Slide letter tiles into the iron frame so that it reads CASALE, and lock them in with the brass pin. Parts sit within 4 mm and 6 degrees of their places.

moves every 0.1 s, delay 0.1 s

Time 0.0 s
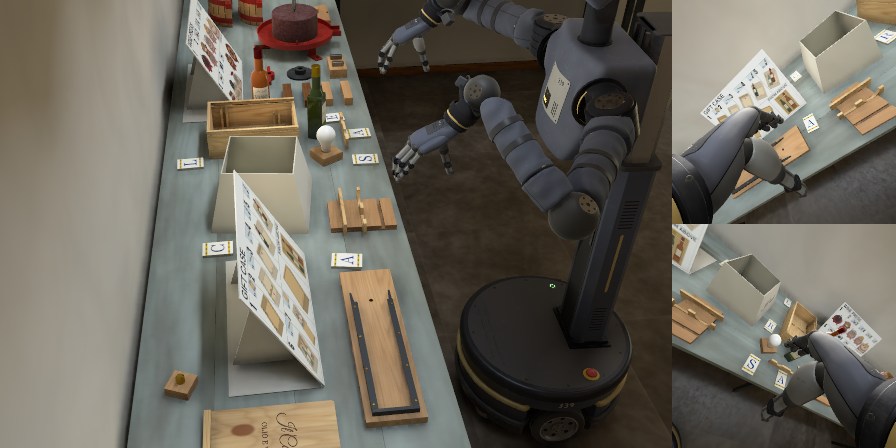C537 R547722711500600500400500493096t515488623i521606624m504606625r487607622l472604602e592703786 L550728595500600500600500507096t515512623i521394624m504394625r488393622l472396602e617716538

hold
Rm500498500
Ri498500500m500481499r500489501l500498501
Ri496500500m500456485r500458494l502476507
Ri495500500m502445462r502437467l506446496
Rm502460457r503450448l507440468
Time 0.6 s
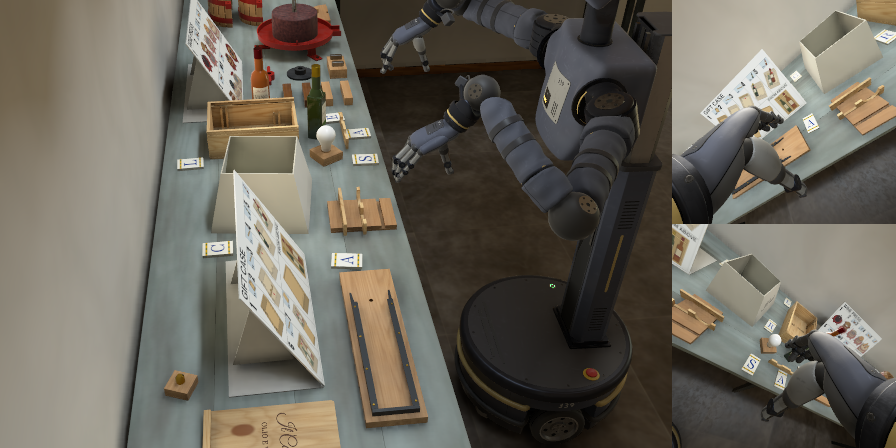C537 R547722711500600500400500493080t515488623i517606624m504560608r488561613l474576609e592703786 L550728595500600500600500507096t515512623i521394624m504394625r488393622l472396602e616716538

Ri498500500m502483470l505463455
Rr501497480l501490465
Rm500499494l500500486
Rt500501500i500499500m500500495r500501495l500501494
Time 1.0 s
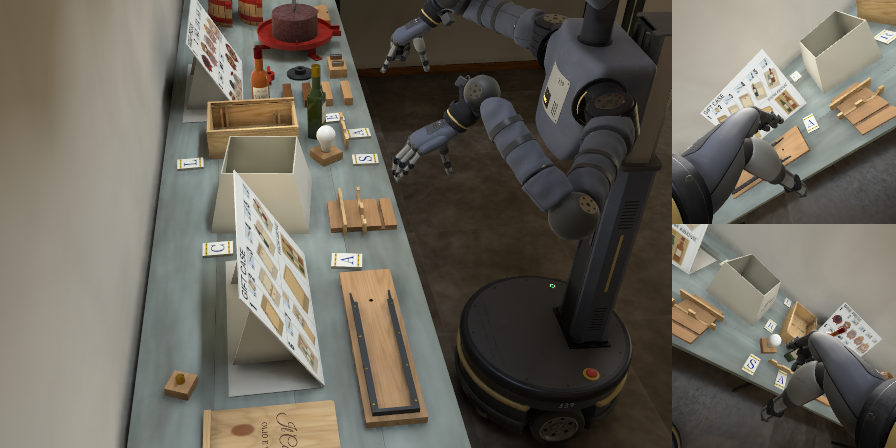C537 R547722711500600500400500493072t515488623i515605624m506543578r490539570l478539563e592703786 L550728595500600500600500507096t515512623i521394624m504394625r488393622l472396602e616716538

R501503505500502500500t500505501i500496501 L502504501500501499500
R503507512500506500500t500506501i500495501 L504510502500502497500
R505512520500511500500 L507517504501504495500
R507516527500515500500 L511524505501506494500
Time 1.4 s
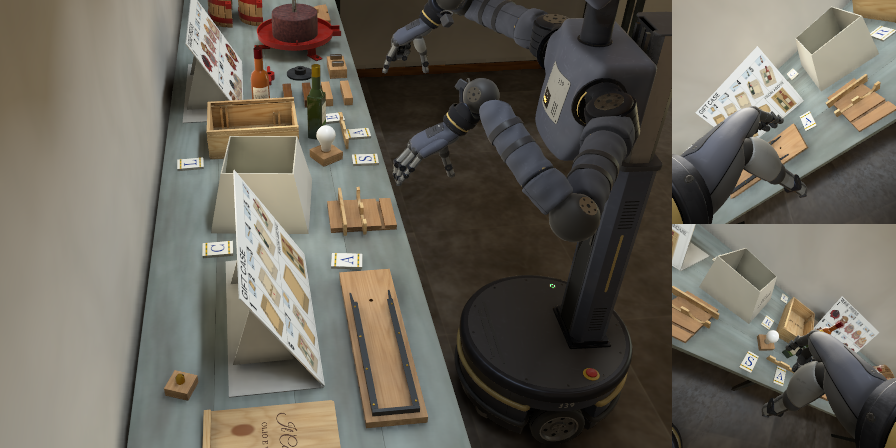C537 R549726718500600500400500505063t515494624i516600625m506543574r490540566l479539560e595704789 L552733596506600501600494503096t515512623i521394624m504394625r488393622l472396602e618718538

R508518532500517500500 L515531506502508493500
R509519533500518500500 L518537508503509491500
R509519532500518500500 L520541510504510490500
R509519532501518500500 L521541511505511491500
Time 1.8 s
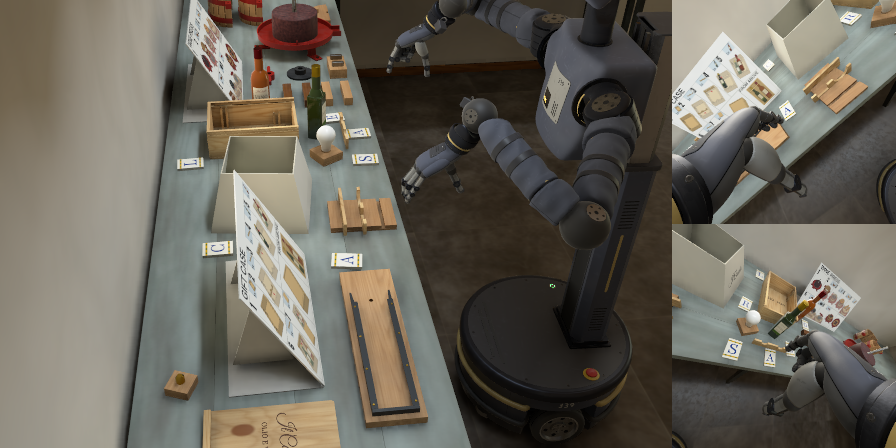C537 R552734732500600499405500532063t515494624i515600625m506543574r490540566l479539560e606706796 L561750600520598504597481487096t515512623i521394624m504394625r488393622l472396602e624722536

R509519532501518500500 L522541511506510492500
R509519531500518500500 L523540511508509492500
R510518531500518500500 L523539512509509493500
R510518530501518500500 L523539512510508495500
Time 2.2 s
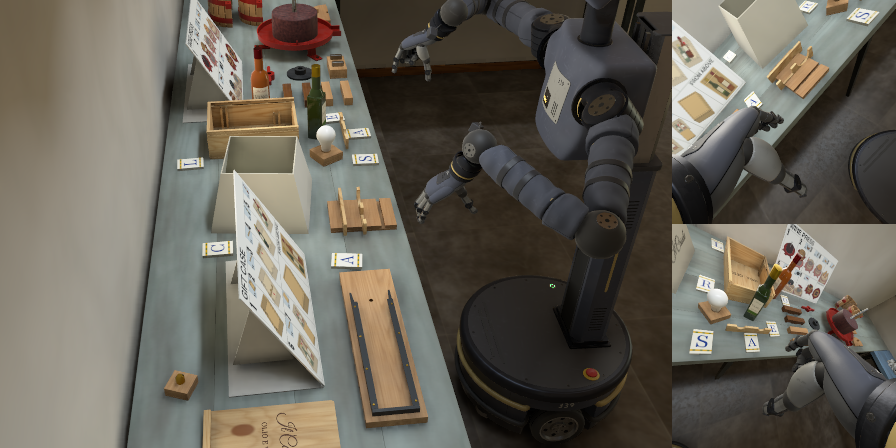C537 R556742744499600500416500554063t515494624i515600625m506543574r490540566l479539560e617708801 L570766605530595511592473473096t515512623i521394624m504394625r488393622l472396602e632725534

R510518530501518500500 L523540513511507496500
R510518529500518500500 L522540513512505498500
R511518529500518499500 L522540513513503499500
R512517529500518500500 L522540512513501500500
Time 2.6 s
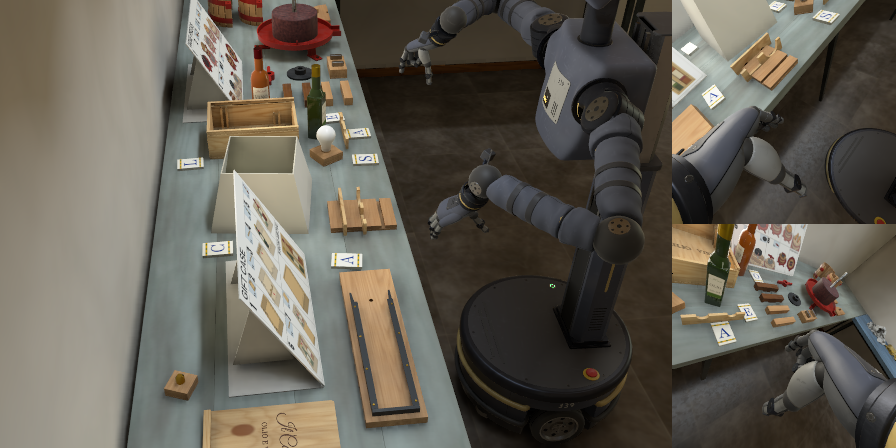C537 R561750758500600500434500575063t515494624i515600625m506543574r490540566l479539560e626707804 L580784611536590525589476460096t515512623i521394624m504394625r488393622l472396602e641727533

R513517529500518500500 L521541512513498502500
R513516528501518500500 L521542511512495503500
R514516528501518500500 L520543509510493504500
R515515528500518500500 L519543507508491505500
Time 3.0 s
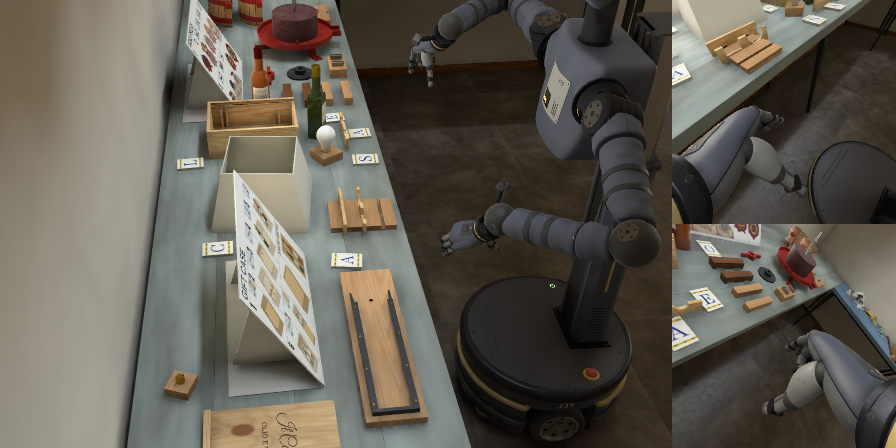C537 R567758772500600500461499592063t515494624i515600625m506543574r490540566l479539560e634706805 L590805617528585544592488464096t515512623i521394624m504394625r488393622l472396602e648729532

R515514528500517500500 L520542505506489506500
R515513526500516500500 L521540505504488506500
R516512525500516500500 L521538505501488505500e532529513
R517512525500517499500 L522538504499488504500e539532518
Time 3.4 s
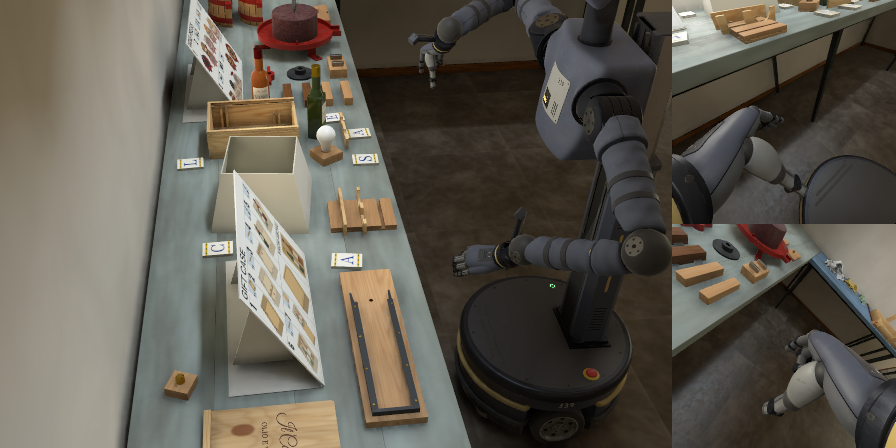C537 R574764784500600500485500599063t515494624i515600625m506543574r490540566l479539560e641703806 L599822620513585552598497480096t515512623i521394624m504394625r488393622l472396602e659739536

R518512525500517499500 L523538504497488504500e550535527
R519512527501517500500 L526538505495487503500e561537539
R520512528501517500500 L529538506493486502500e567534550
R521511527500517500500 L532538508491486502500e566529560
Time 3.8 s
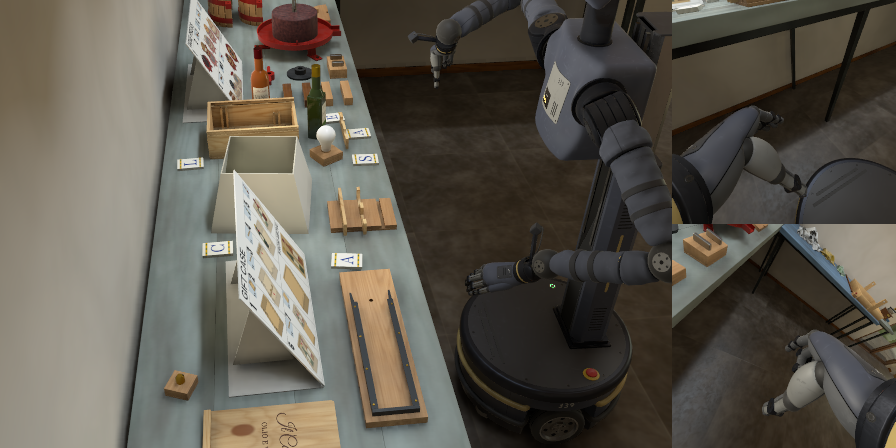C537 R583769796500600501512499599063t515494624i515600625m506543574r490540566l479539560e648700806 L610839622500588547600500501096t515512623i521394624m504394625r488393622l472396602e684754552

R520510525500517500500 L531534511490488501500e559521566
R517509522500515500500e511498499 L527528512490490500500e547514563
R514507519500512500500 L522521512491492499500e535508556
R511505514500509500500 L516514510493494499500
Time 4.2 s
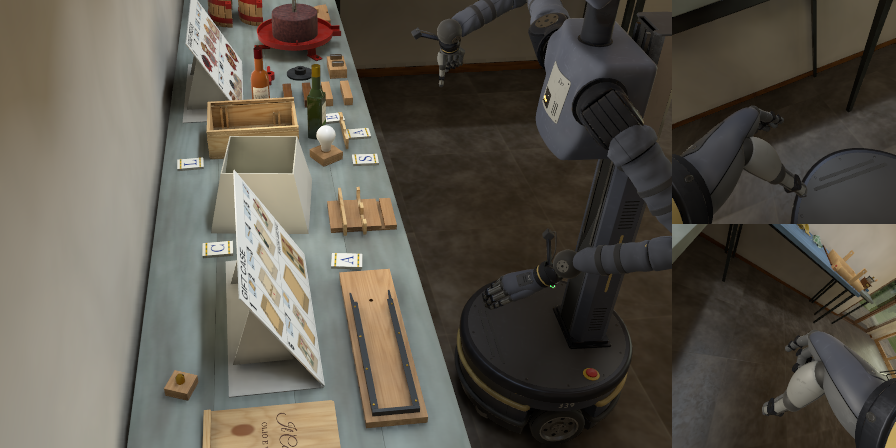C537 R590773805500600500533500595063t515494624i515600625m506543574r490540566l479539560e653699806 L621850627494594534599501516096t515512623i521394624m504394625r488393622l472396602e705761579

R508503509500506499500 L510509507496497499500
R504502504 L505505504
L501501501499499500500
hold
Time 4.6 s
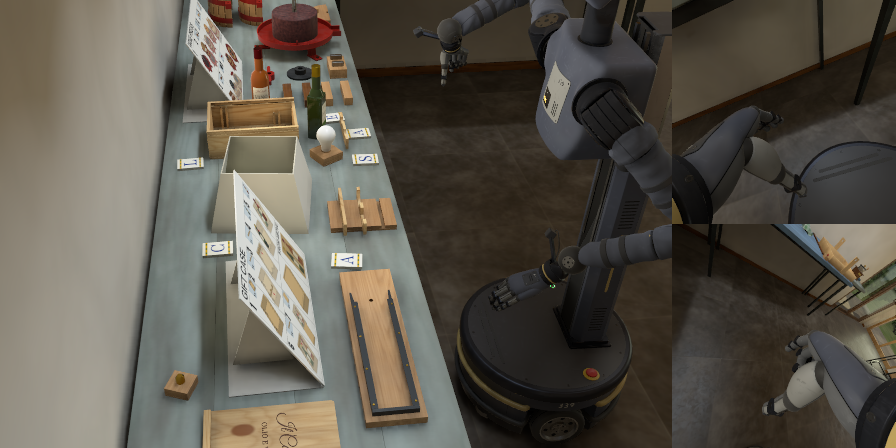C537 R592774807501600500536500593063t515494624i515600625m506543574r490540566l479539560e654698805 L623852628494595531598501518096t515512623i521394624m504394625r488393622l472396602e709761587

L500500500500500500500
R499499500 L500499500
R499496499e500498500 L499496500e499497498
R500491499e500492500 L500492500e499492499
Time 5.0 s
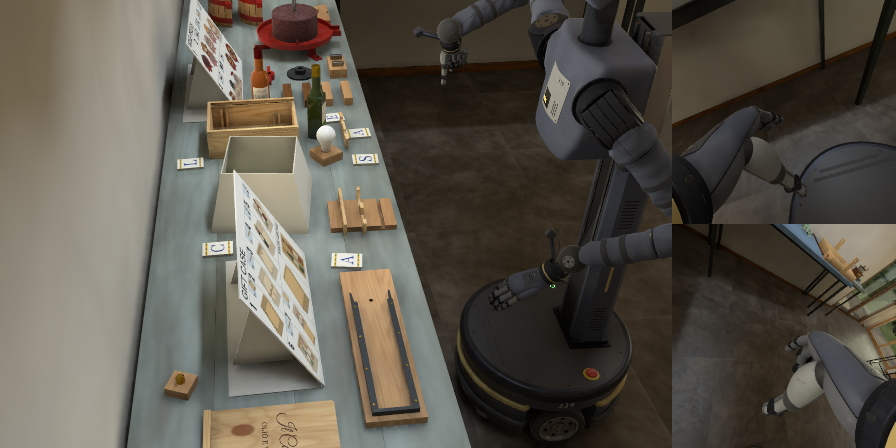C537 R592773807501600500536500593063t515494624i515600625m506543574r490540566l479539560e654698805 L623851628494595531598501518096t515512623i521394624m504394625r488393622l472396602e709761587

R500487500e500486500 L500487500e499487500
R500482500e500482500 L500482500e500482500
R500478500e501480500 L500478500e500479499
R500474500e502478500 L500474500e501477498
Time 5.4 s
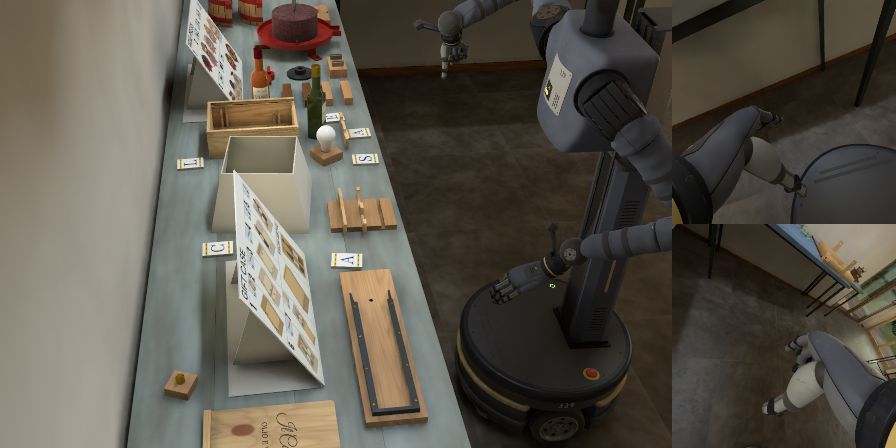C537 R592765807501600500536500593063t515494624i515600625m506543574r490540566l479539560e654690805 L623844628494595531598501518096t515512623i521394624m504394625r488393622l472396602e709753587

R500475500e501479500 L500475500e501478498
R501479500e501480500 L500479500e500480499
R500482500e500481500 L500482500e500481501
R500481500e499480500 L500481500e500481501
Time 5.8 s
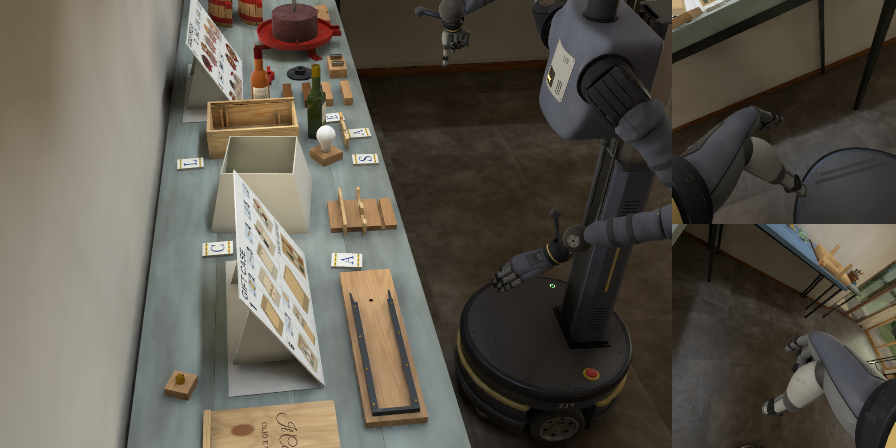C537 R592754807501600500536500593063t515494624i515600625m506543574r490540566l479539560e655681805 L623833628494595531598501518096t515512623i521394624m504394625r488393622l472396602e709744586

R500481500e500480500 L500481500e500481500
R500480499e500481500 L500481500e500481500
R500481499e500481500 L500481500e500481500
R500482500e500481500 L500481500e500481500
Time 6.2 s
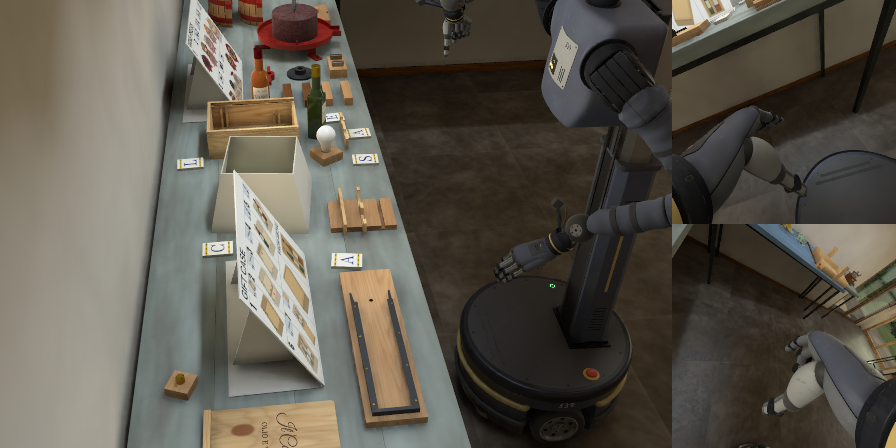C537 R592746807501600500536500593063t515494624i515600625m506543574r490540566l479539560e655672805 L623825628494595531598501518096t515512623i521394624m504394625r488393622l472396602e710735586

R500482500e500481500 L500482500e499481500
R500480500e500480500 L500481500e499480501
R500478500e500479500 L500478500e500479500
R500480500e500480500 L500480500e500480500
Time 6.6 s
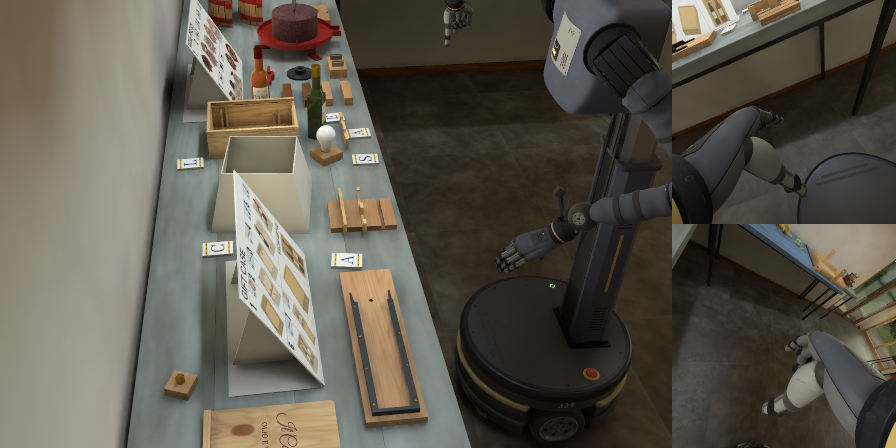C537 R592736807501600500536500593063t515494624i515600625m506543574r490540566l479539560e655663805 L623815628494595531598501518096t515512623i521394624m504394625r488393622l472396602e709726586

R500481500e500480500 L500481500e500481501
R500480500e500480500 L500480500e500480500
R500480500e500480500 L500480500e500480500
R500481500e500480500 L500481500e500480500
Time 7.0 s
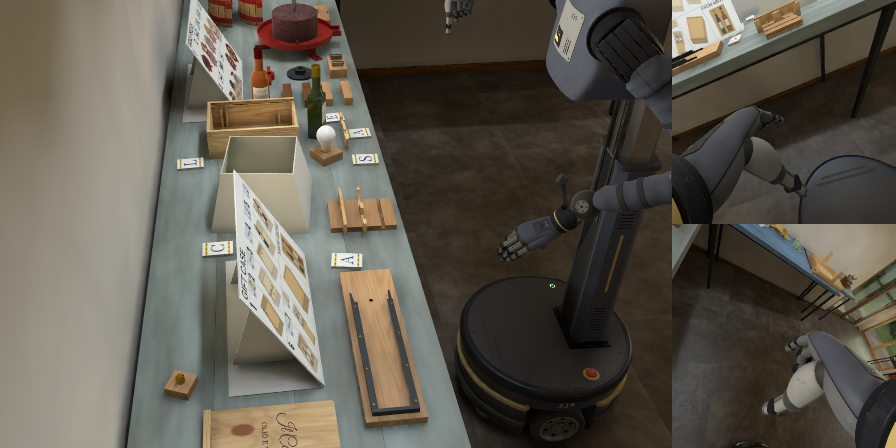C537 R592728807501600500536500593063t515494624i515600625m506543574r490540566l479539560e655655805 L623806628494595531598501518096t515512623i521394624m504394625r488393622l472396602e709717586

R500480500e500480500 L500480500e500480500
R500480500e500480500 L500480500e500480500
R500483500e499481500 L500483500e499481502
R500488500e498483500 L500488500e498485503
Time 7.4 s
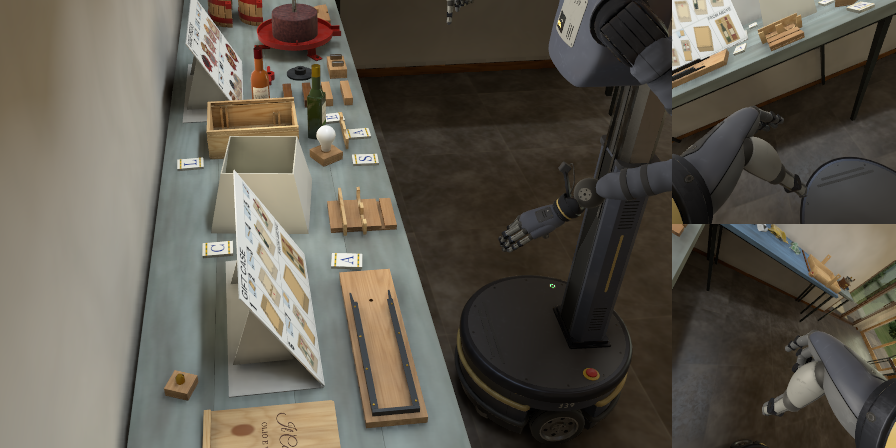C537 R592720807501600500536500593063t515494624i515600625m506543574r490540566l479539560e654646805 L623798628494595531598501518096t515512623i521394624m504394625r488393622l472396602e709709587

R500493500e498489500 L500493500e499491502
Le500497500
hold
R500499499
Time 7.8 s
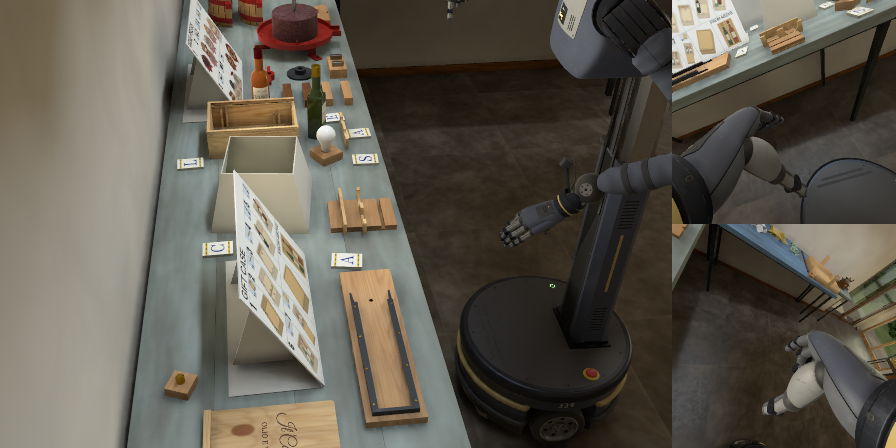C537 R592719807501600500536500593063t515494624i515600625m506543574r490540566l479539560e654643805 L623797628494595531598501518096t515512623i521394624m504394625r488393622l472396602e709707587

hold
L500500500
B502500502
B509500510
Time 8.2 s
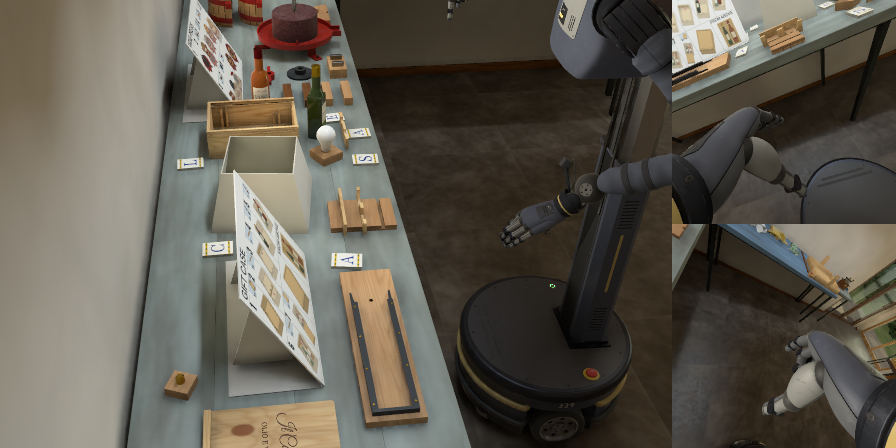C537 R591719807501600500536500593063t515494624i515600625m506543574r490540566l479539560e654643805 L623797628494595531598501518096t515512623i521394624m504394625r488393622l472396602e709707587

B521500522
R496500499 L498500499 B533501535
R493501498 B543502547
R493501498 B551503555
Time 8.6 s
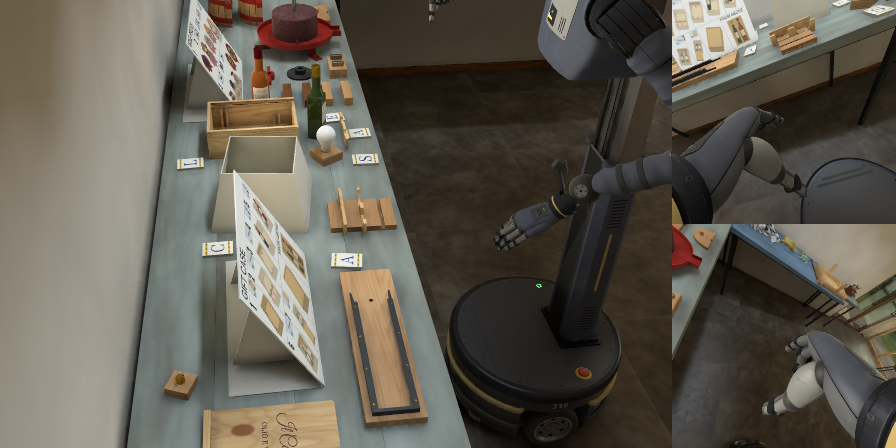C537 R559719794500600500524500597063t515494624i515600625m506543574r490540566l479539560e627643802 L613797621490595530595501530096t515512623i521394624m504394625r488393622l472396602e704706590

B558503560
B562504564
R500499498 B563504566
B562504564
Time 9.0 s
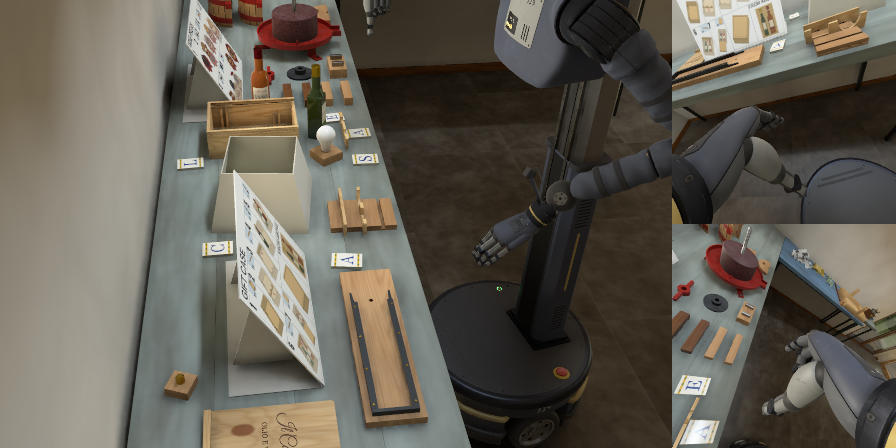C537 R514719769501600500506500600063t515494624i515600625m506543574r490540566l479539560e574643787 L598797608485595528589501546096t515512623i521394624m504394625r488393622l472396602e692706594

B558503560
B552503555
R503499501500500501500 B544502547
B535502535
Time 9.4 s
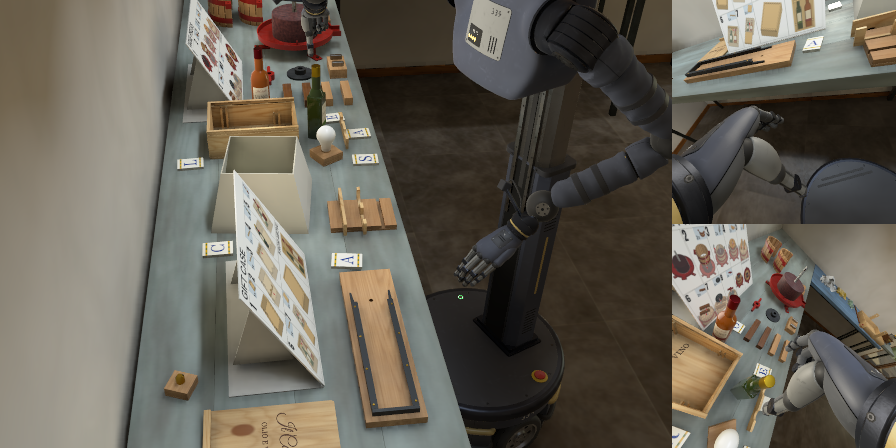C537 R473719734501600501488499599063t515494624i515600625m506543574r490540566l479539560e532643765 L585797592480595525579500562096t515512623i521394624m504394625r488393622l472396602e681706596

R504498502 B523501523
B511501511
R504499504 B504501507
L502499502 B504501515
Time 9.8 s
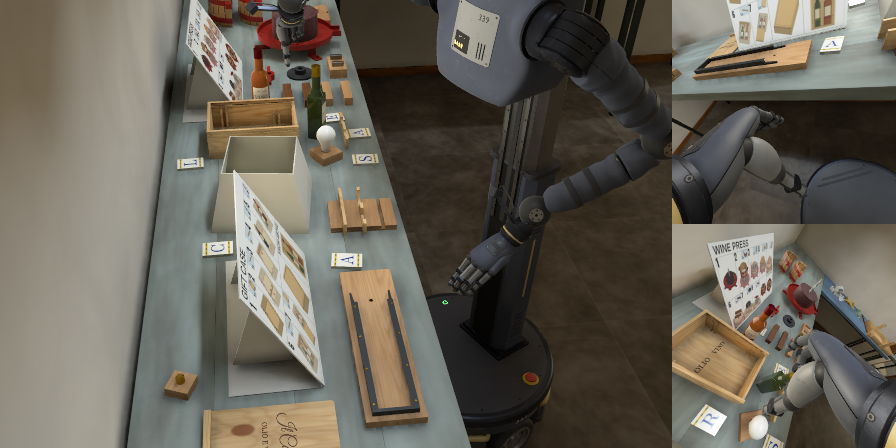C537 R466719728500600501484499599063t515494624i515600625m506543574r490540566l479539560e521643758 L583797589479595524576501565096t515512623i521394624m504394625r488393622l472396602e678706596

B509501530
R497500496 B514501544
B518501553
B520502560
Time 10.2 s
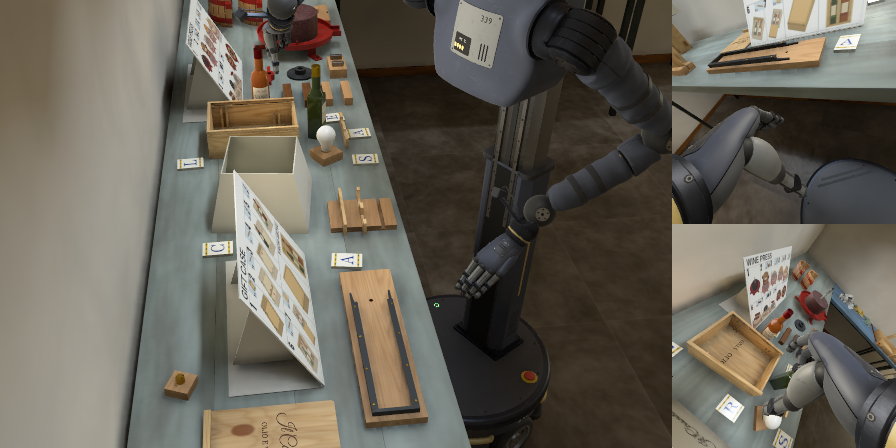C537 R453719707500600500472500596063t515494624i515600625m506543574r490540566l479539560e503643744 L586797584476595521568501574096t515512623i521394624m504394625r488393622l472396602e679707603

L501500500 B522502566
B523502569
B524502569
R500500498 B523502568
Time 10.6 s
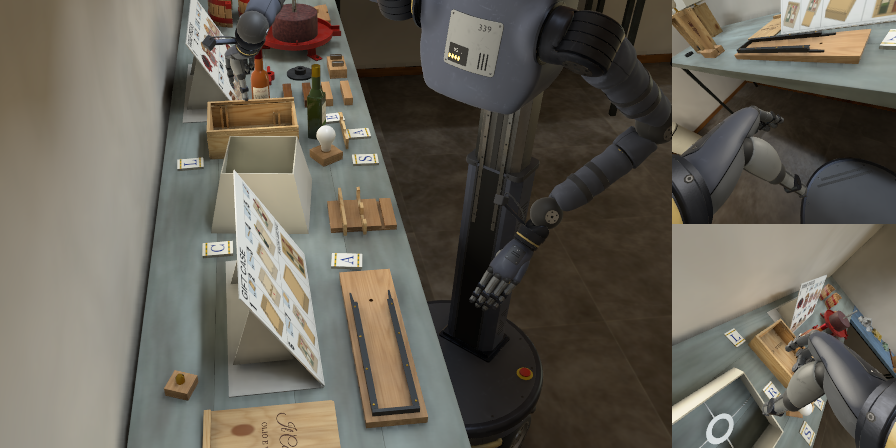C537 R434719662500600500450500586063t515494624i515600625m506543574r490540566l479539560e477643713 L593797574472595515548501588096t515512623i521394624m504394625r488393622l472396602e679706614

B521502564
B519502557
B516501548
R502499503 B512501537
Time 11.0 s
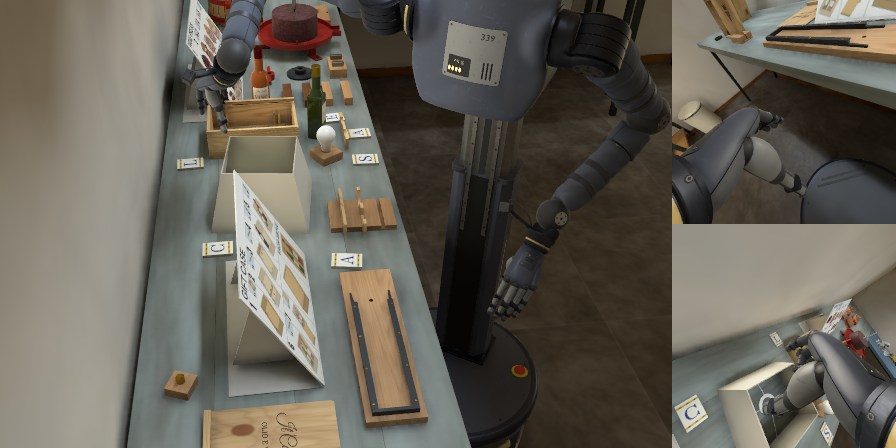C537 R427719628500600501436499577063t515494624i515600625m506543574r490540566l479539560e460643684 L599797569470595510533500594096t515512623i521394624m504394625r488393622l472396602e677706623

R501499503 B508501526
B503501513
R500500503
R500500503
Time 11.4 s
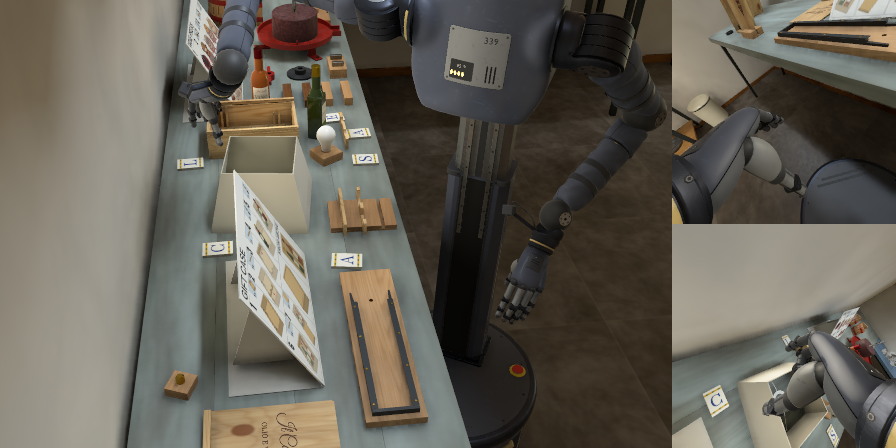C537 R427719623500600501434499575063t515494624i515600625m506543574r490540566l479539560e457643678 L600797568470595509530501595096t515512623i521394624m504394625r488393622l472396602e676706625

hold
L500500499
hold
hold
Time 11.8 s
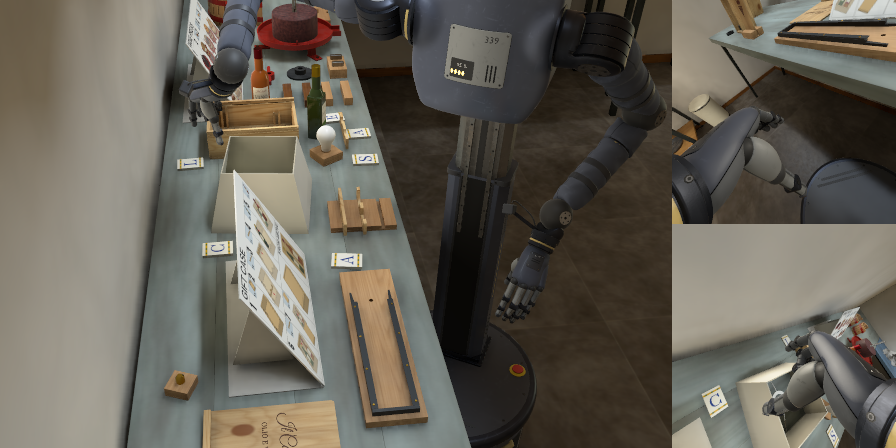C537 R427719622500600500434499575063t515494624i515600625m506543574r490540566l479539560e457643677 L600797568470595509530501596096t515512623i521394624m504394625r488393622l472396602e676706625

hold
hold
R501502499500504500500 B500500500
R501506497500509500500
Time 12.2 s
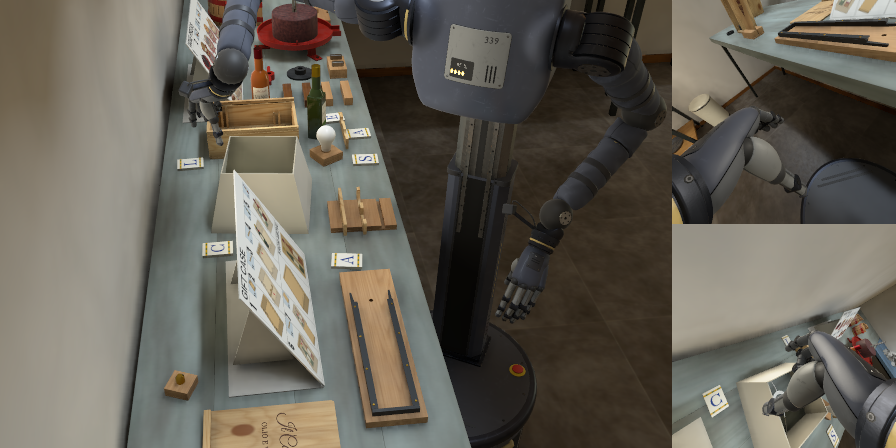C537 R427719622500600500436500576063t515494624i515600625m506543574r490540566l479539560e456643676 L600797568470595509529501596096t515512623i521394624m504394625r488393622l472396602e676706625

R500509495500513500500
R500510494500516500500
R501511494500518500500
R501511495500518500500
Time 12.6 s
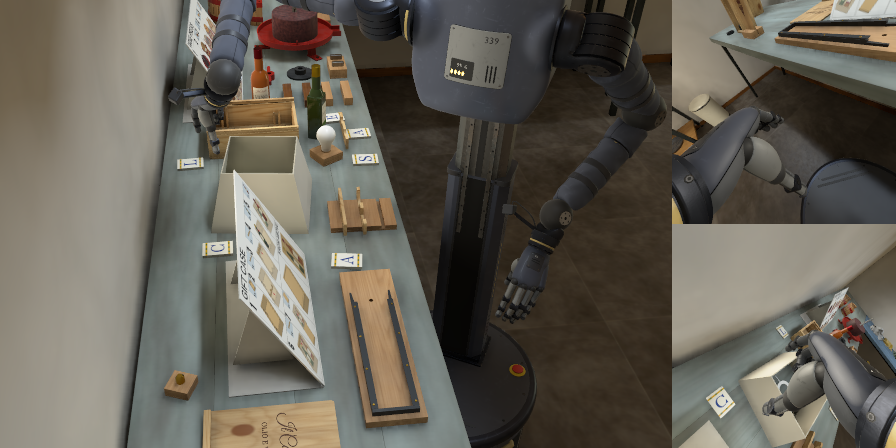C537 R427724620500600500455500589063t515494624i515600625m506543574r490540566l479539560e452647670 L600797568470595509529501596096t515512623i521394624m504394625r488393622l472396602e676706625

R501512495500518500500
R501512495500518500500
R501512494500518500500
R501512495500518500500
